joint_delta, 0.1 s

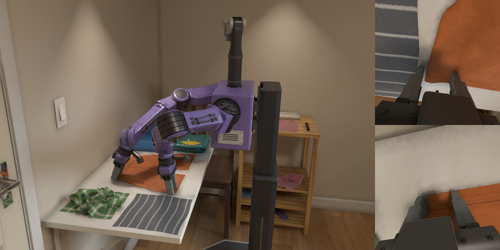R joints 89 -24 53 43 -67 -66 90, 580 147 799, 38 0 -93, 0 -100 0, 50. L joints 114 63 35 137 62 74 -132, 285 230 796, -17 0 -99, 0 -100 0, 49. Torso joints 725. Base. Camera -61 1535 1526, 20 -93 -31, -98 -21 0

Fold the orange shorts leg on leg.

R499503498506498506502500 L494494501496500497503501 B500500500
